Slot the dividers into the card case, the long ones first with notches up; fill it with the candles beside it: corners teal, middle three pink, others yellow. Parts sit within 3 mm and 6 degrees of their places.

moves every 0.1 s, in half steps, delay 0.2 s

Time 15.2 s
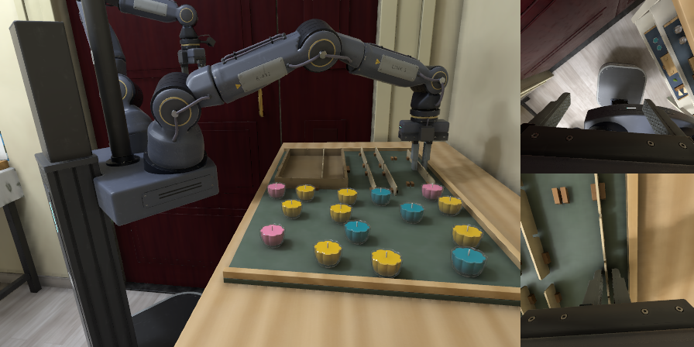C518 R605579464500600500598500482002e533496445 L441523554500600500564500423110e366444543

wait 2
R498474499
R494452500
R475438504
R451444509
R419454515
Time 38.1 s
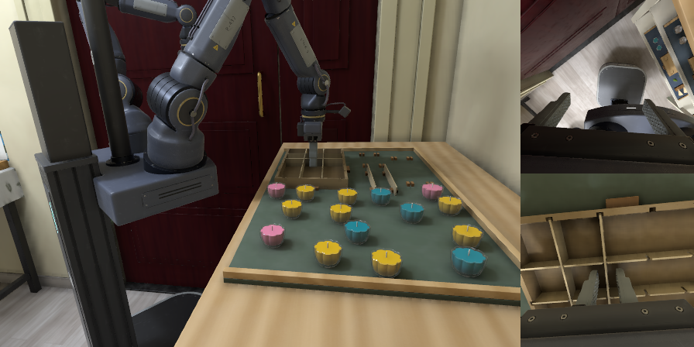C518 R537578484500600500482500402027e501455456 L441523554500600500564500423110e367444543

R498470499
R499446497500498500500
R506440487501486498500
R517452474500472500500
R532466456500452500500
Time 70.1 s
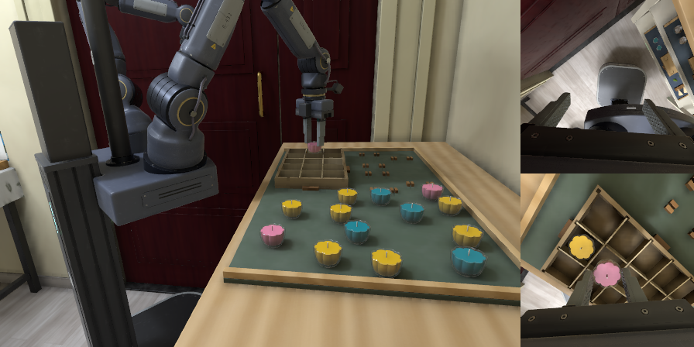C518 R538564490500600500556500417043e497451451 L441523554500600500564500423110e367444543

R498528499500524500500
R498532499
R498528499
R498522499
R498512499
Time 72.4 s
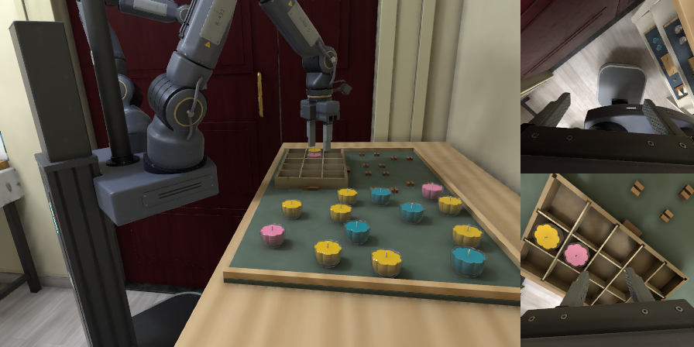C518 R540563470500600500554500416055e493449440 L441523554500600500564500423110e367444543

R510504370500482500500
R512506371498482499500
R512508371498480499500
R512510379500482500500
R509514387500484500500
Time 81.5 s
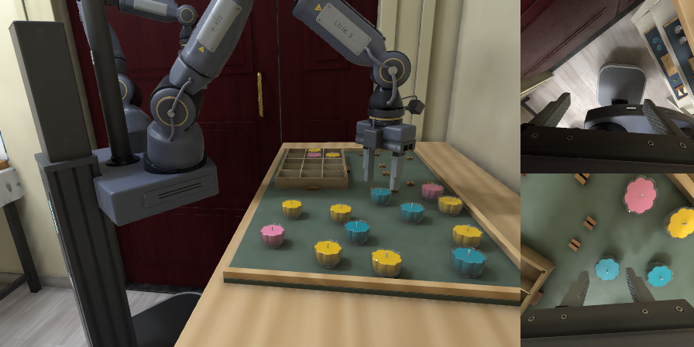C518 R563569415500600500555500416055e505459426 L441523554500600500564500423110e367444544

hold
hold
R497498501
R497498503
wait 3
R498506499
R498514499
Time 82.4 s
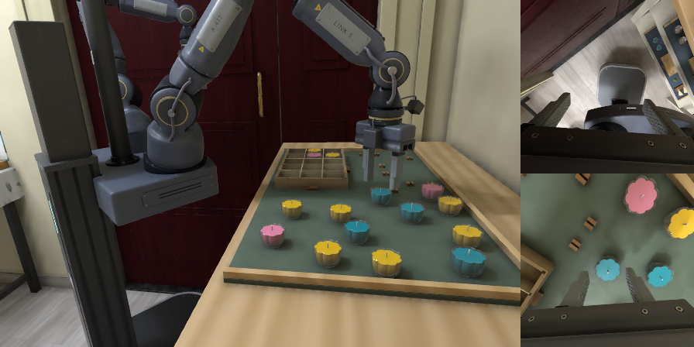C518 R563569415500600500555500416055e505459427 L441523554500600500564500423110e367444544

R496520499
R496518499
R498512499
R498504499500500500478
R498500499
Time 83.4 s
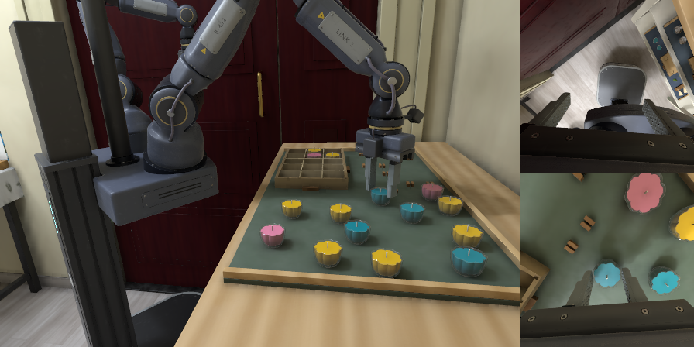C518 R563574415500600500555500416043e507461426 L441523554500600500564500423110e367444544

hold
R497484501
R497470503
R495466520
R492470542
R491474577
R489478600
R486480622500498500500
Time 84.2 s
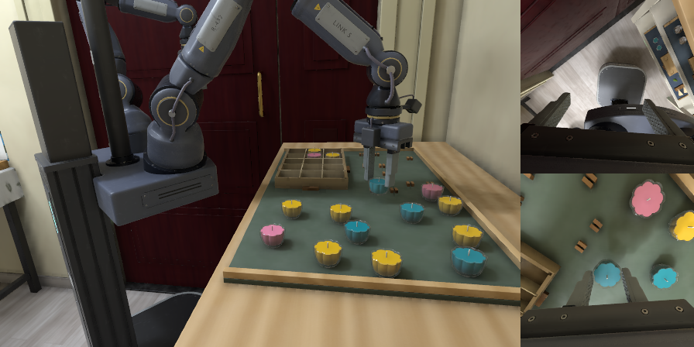C518 R562568421500600500555500416043e503457429 L441523554500600500564500423110e367444544

R485482626
R485482626
R485484626
R485486626502498501500
R485488626
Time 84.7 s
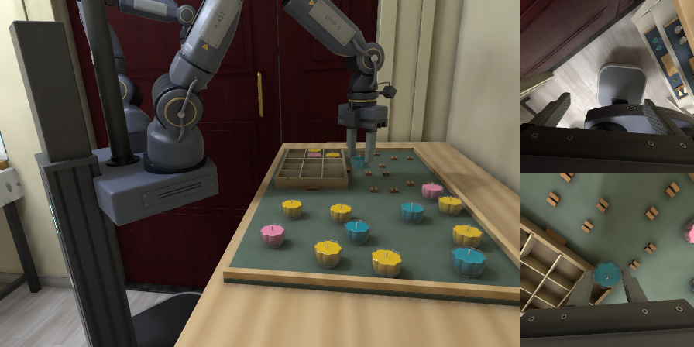C518 R559563452500600500555500417043e501454439 L441523554500600500564500423110e367444544

R487492626
R486496628
R485500624500498500500
R487504614
R489510589
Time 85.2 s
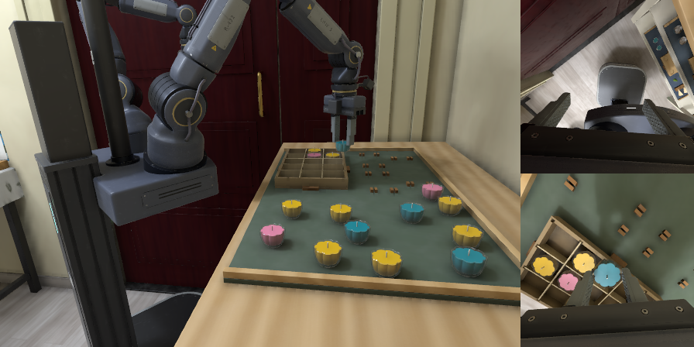C518 R556561485500600500556500417043e503456453 L441523554500600500564500423110e367444543

R492512561
R494508530
hold
hold
hold
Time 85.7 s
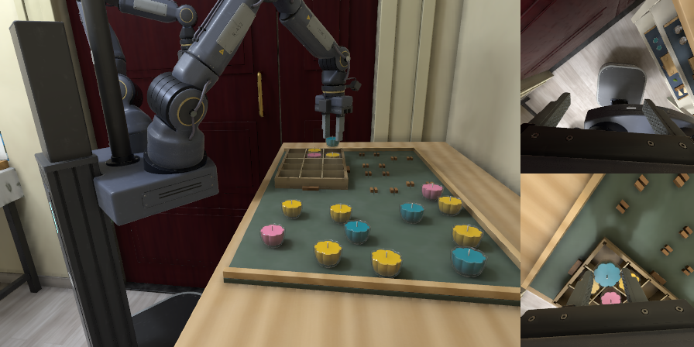C518 R554564502500600500557500418043e505459462 L441523554500600500564500423110e366444543

hold
hold
R501498498
R501498496
hold
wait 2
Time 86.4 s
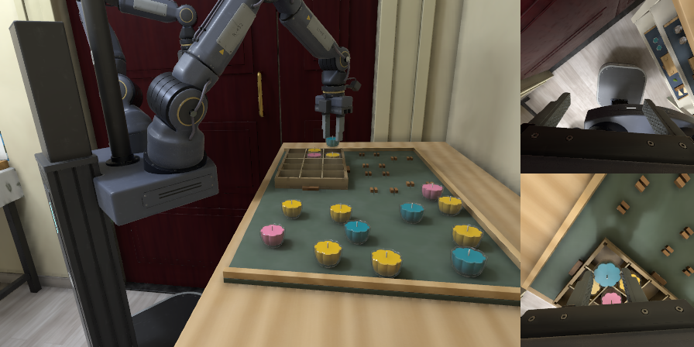C518 R554564502500600500557500418043e505459462 L441523554500600500564500423110e366444543

R498508499
R498516499
R498528499
R498532499
R498530499
R498520499
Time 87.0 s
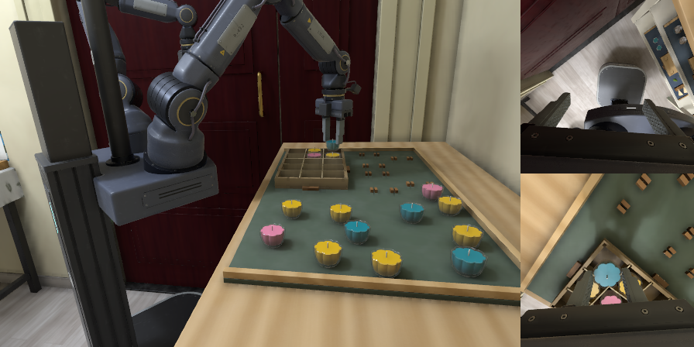C518 R554568502500600500557500418043e507461463 L441523554500600500564500423110e366444543

R498512499
R498506499501500498512
hold
R498498499500500500500
hold
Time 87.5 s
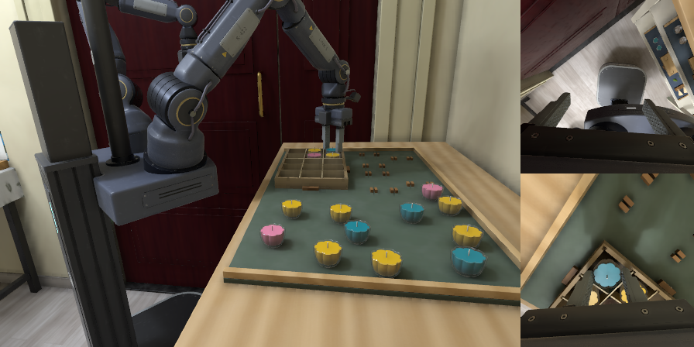C518 R554573502500600500557500418043e508462464 L441523554500600500564500423110e366444543

hold
hold
hold
hold
R498478499
R498458495
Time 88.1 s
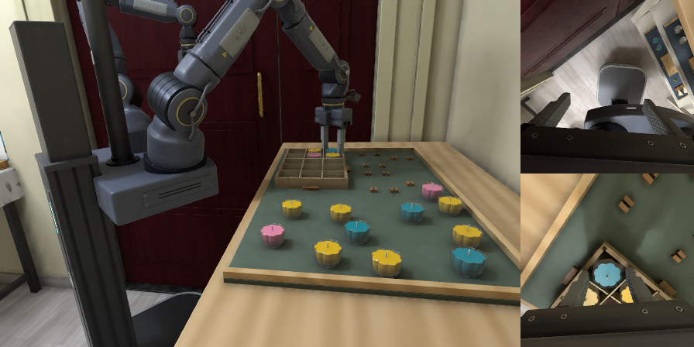C518 R554573502500600500557500418055e508462464 L441523554500600500564500423110e366444543

R491454478
R479466455500498500500
R467478423500494500500
R458484399500494500500
R453490385500494500500
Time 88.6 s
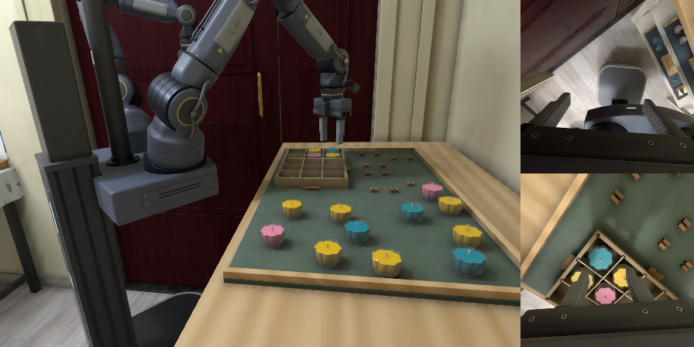C518 R551564493500600500558500419055e502456456 L441523554500600500564500423110e366444543

R449492377498494499500
R448496379500494500500
R448500379500492500500
R447502376499492502500
R448502374497494501500
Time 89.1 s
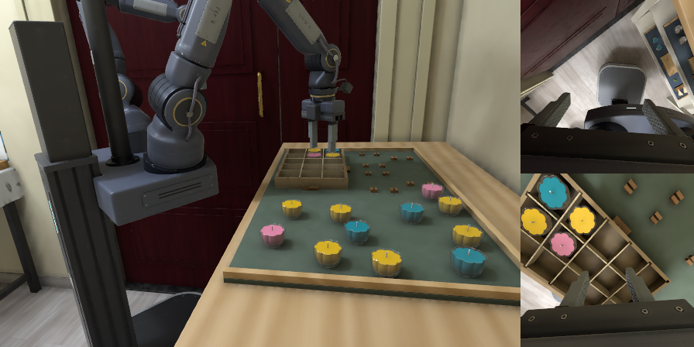C518 R538563463501600501563500422055e490448436 L441523554500600500564500423110e367444543

R448502379498494499500
R448504374500494500500
R448506379500492500500
R449508377499492502500
R451510382497494501500
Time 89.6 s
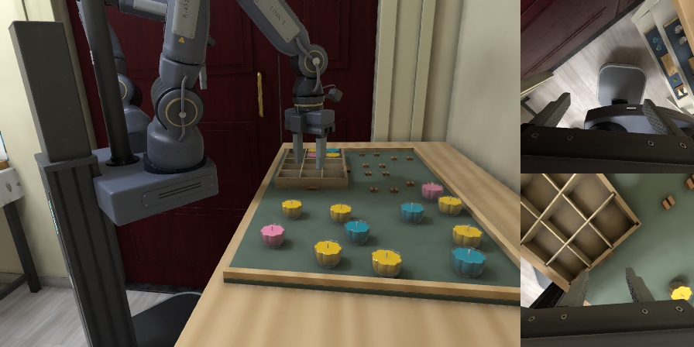C518 R525564430500600501568500426055e476444424 L441523554500600500564500423110e367444544

R452512386498494499500
R463518411498494499500
R474520438
R488514466
hold
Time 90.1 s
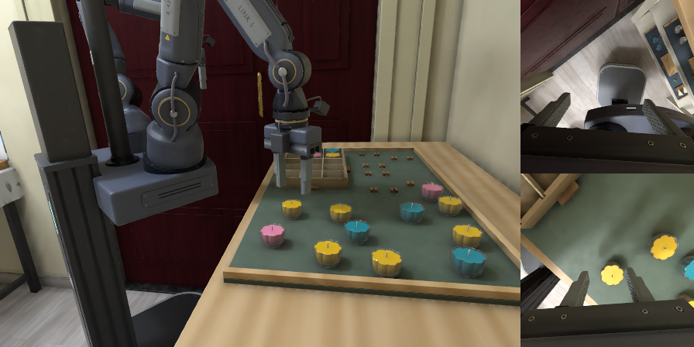C518 R515568406500600500571500430055e475444423 L441523554500600500564500423110e367444544

hold
hold
hold
hold
R499500504
hold
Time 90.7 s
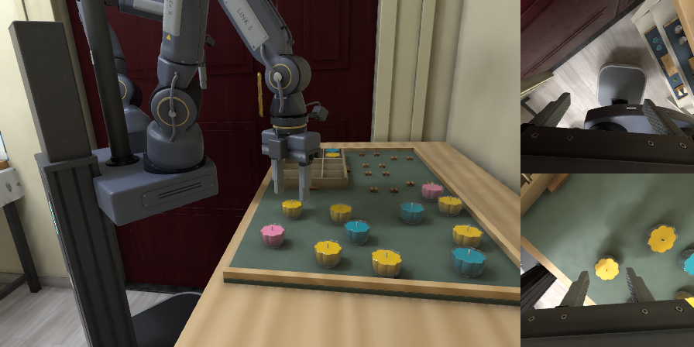C518 R515569404500600500571500430055e476444423 L441523554500600500564500423110e367444544

hold
hold
R499506497
R497516497
R497522497
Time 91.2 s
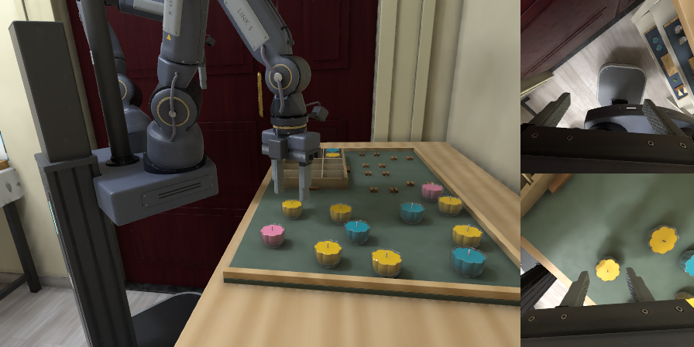C518 R515569404500600500571500430055e477445423 L441523554500600500564500423110e367444544

R498520499
R499514502
R499506502500500500478
hold
hold
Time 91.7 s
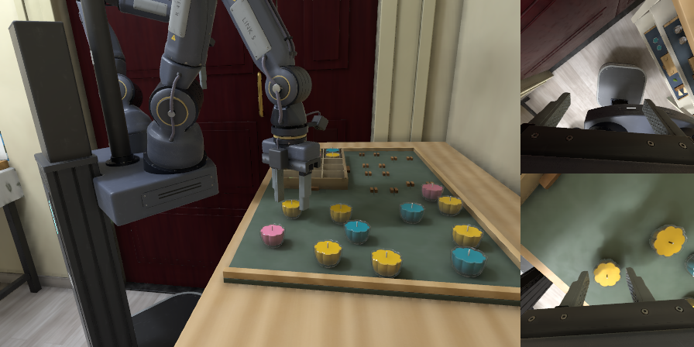C518 R515574404500600500571500430055e482446423 L441523554500600500564500423110e367444544

hold
hold
hold
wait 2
R498484499
R499472504
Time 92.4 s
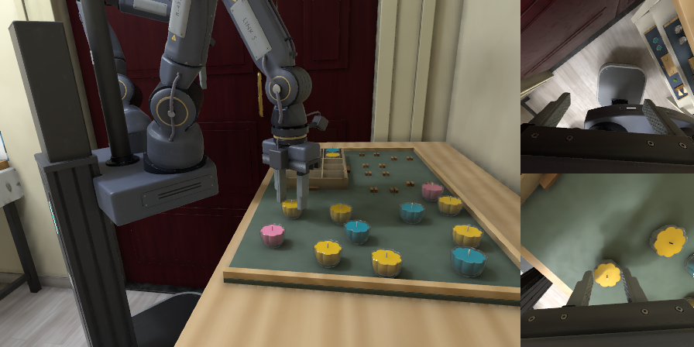C518 R515574404500600500571500430043e482446423 L441523554500600500564500423110e367444544

R501468522
R502474543500502500500
R508478577500504500500
R511480605502506501500
R511484622502508501500
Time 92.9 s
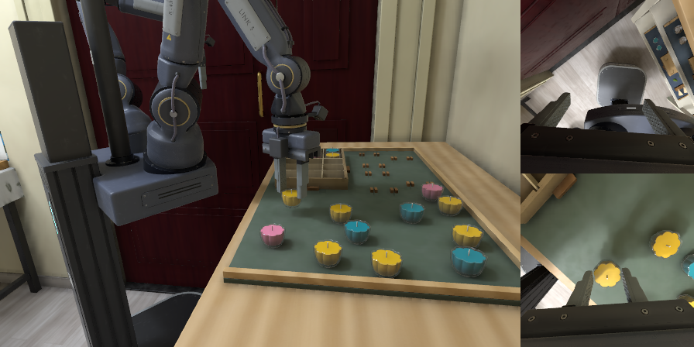C518 R515568410500600500570500429043e473444423 L441523554500600500564500423110e367444544

R513488629501508498500
R513492629501508498500
R513496629502510501500
R512496631502510501500
R513498629502508501500
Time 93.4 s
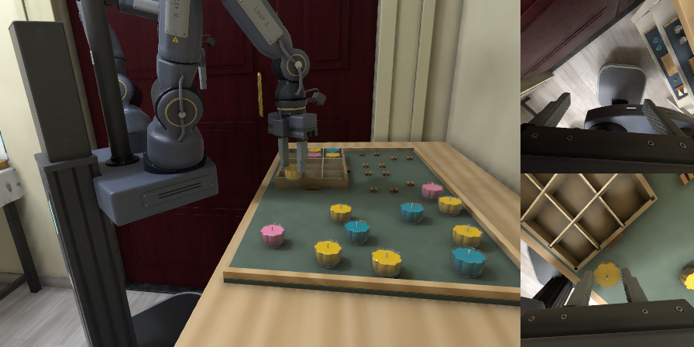C518 R519565442501600499566499425043e476444425 L441523554500600500564500423110e367444544

R514498632502508501500
R514498627502508501500
R511498622503508499500
R510496613501508498500
R509496592500506500500
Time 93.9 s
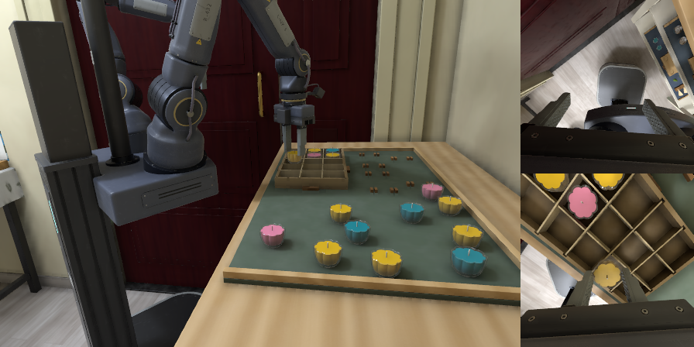C518 R523564475500600500561500420043e489447439 L441523554500600500564500423110e367444544

R506496563502504501500
R502498532
R501498511
R500498500
hold
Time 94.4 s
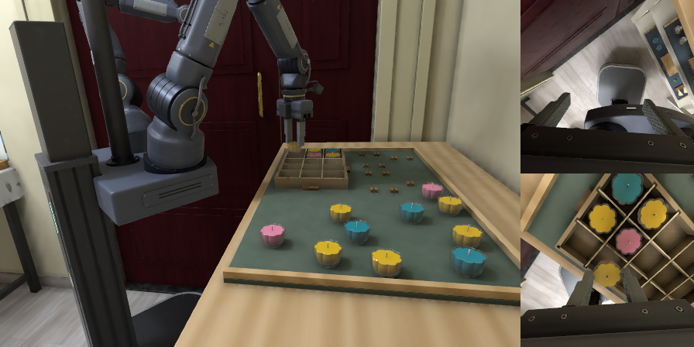C518 R524564493500600500557500418043e493449448 L441523554500600500564500423110e367444543

hold
hold
R499498497
R499498496
hold
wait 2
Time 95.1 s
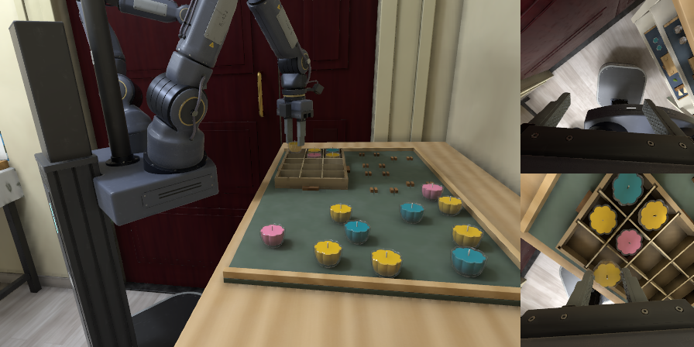C518 R524564493500600500557500418043e493449448 L441523554500600500564500423110e367444543

R498506499
R500516500
R500528500
R498532499
R498528499
R498522499
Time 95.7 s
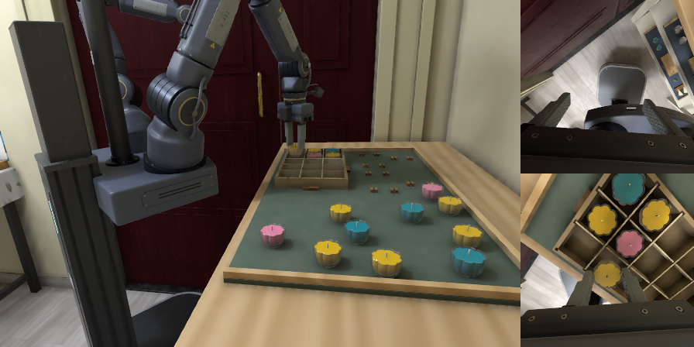C518 R525568493500600500557500418043e496450451 L441523554500600500564500423110e367444543

R498512499
R498506499500502500512
hold
hold
hold
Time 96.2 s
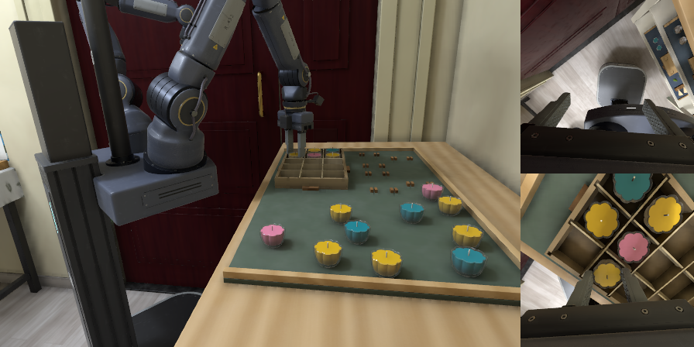C518 R525573493500600500557500418043e498452453 L441523554500600500564500423110e367444543

hold
hold
hold
hold
R498478499
R498460495
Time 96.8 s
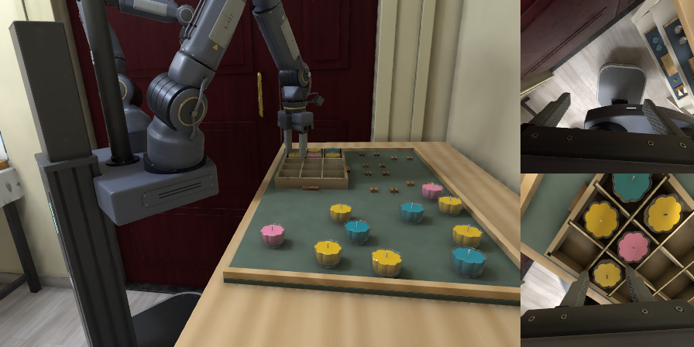C518 R525572493500600500557500418055e497452453 L441523554500600500564500423110e367444543

R502456475
R505466447
R511476411498504499500
R515482382
R515488368500506500500
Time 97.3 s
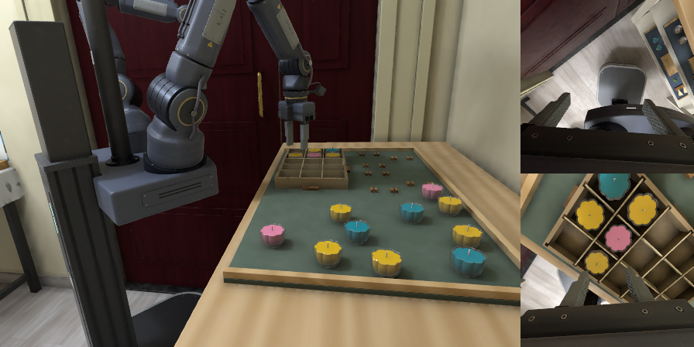C518 R526564483500600500556500417055e491448442 L441523554500600500564500423110e367444543

R517492362500506500500
R518498360500506500500
R518500360500506500500
R516502360
R518504360498504499500
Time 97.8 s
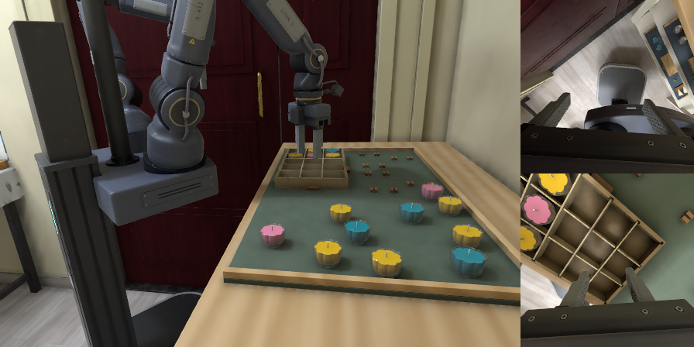C518 R531562448500600501552501414055e482445428 L441523554500600500564500423110e367444544

R519506358498506499500
R518508360498506499500
R515512362498504499500
R514516372498504499500
R513520399
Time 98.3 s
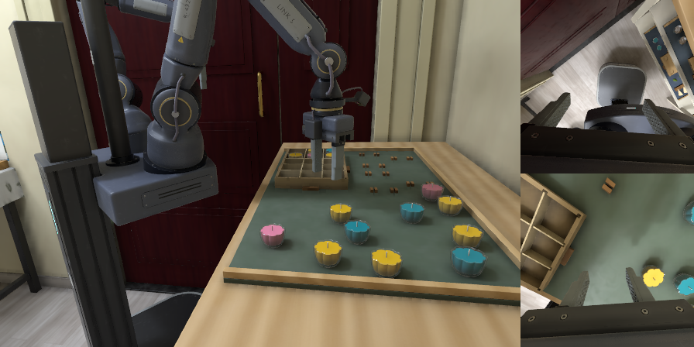C518 R536564412500600500548500412055e485447424 L441523554500600500564500423110e367444544

R509522429500502500500
R504514463
hold
hold
hold
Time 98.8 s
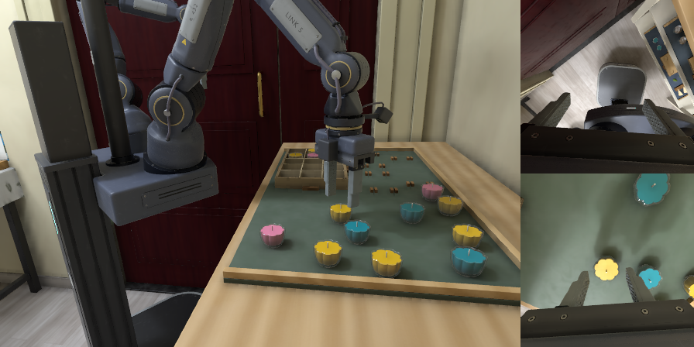C518 R538569396500600501546501411055e492452422 L441523554500600500564500423110e367444544

hold
hold
hold
R497498503
hold
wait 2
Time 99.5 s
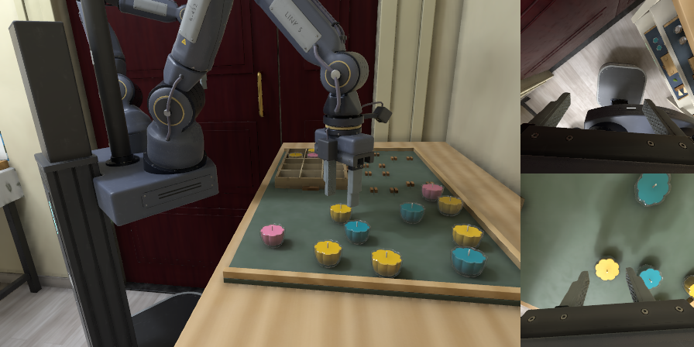C518 R538569396500600500546500411055e492452422 L441523554500600500564500423110e367444544

R498508499
R498516499
R498522499
R498520499
R498514499
R497506501498500499478
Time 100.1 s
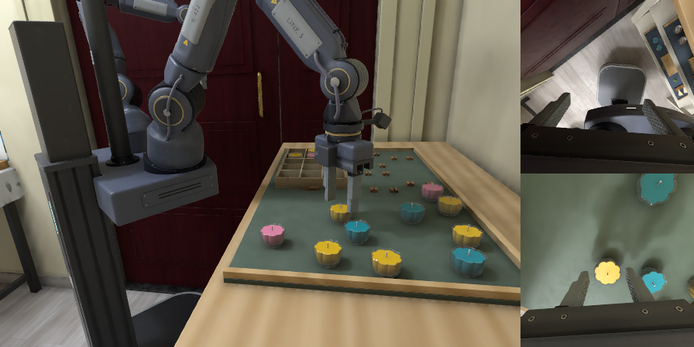C518 R538573396500600500546500411055e495453421 L441523554500600500564500423110e367444544

hold
hold
hold
hold
R498498499
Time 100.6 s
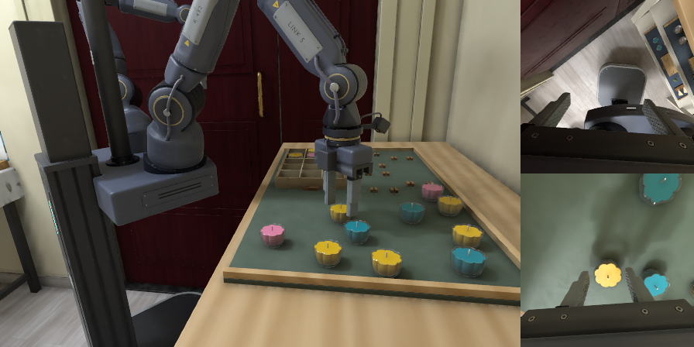C518 R538574396500600499546499411044e495454421 L441523554500600500564500423110e367444544

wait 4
R498498499
hold
hold
R498484499
R497470503
R501466522
R505472548502498501500
